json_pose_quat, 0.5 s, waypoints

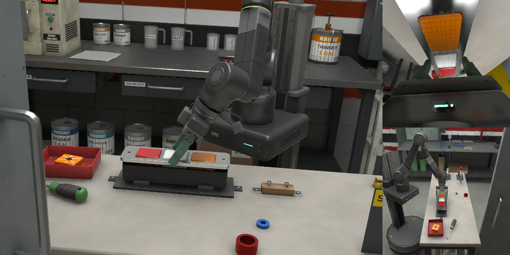R 528 56 89, 28 -42 -87, 83 55 0, 79. Base. Camera 1318 695 546, -75 -56 -36, -62 79 5
{"arm": {"position": [0.528, 0.056, 0.089], "rotation": [0.229, 0.458, 0.850, -0.122], "gripper": 0.079}, "base": [0.000, 0.000, 0.000]}

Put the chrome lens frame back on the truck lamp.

{"arm": {"position": [0.528, 0.056, 0.081], "rotation": [0.230, 0.457, 0.850, -0.124], "gripper": 0.100}}
